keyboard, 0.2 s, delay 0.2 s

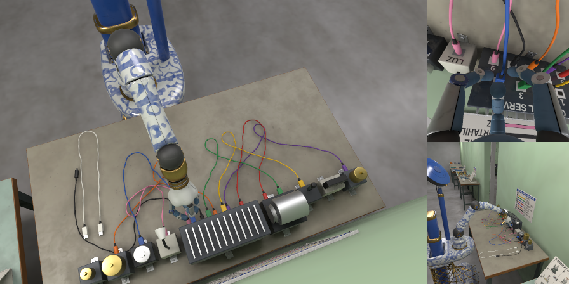R -50 989 165, 20 84 -51, 98 -17 11, 28, tips 0 -17 142, 25 14 146, 18 -10 95. Base. Camera 1086, 2 92 40, 100 -2 0

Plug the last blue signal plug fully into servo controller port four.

> a1 r1 w3 i1 e4 l2
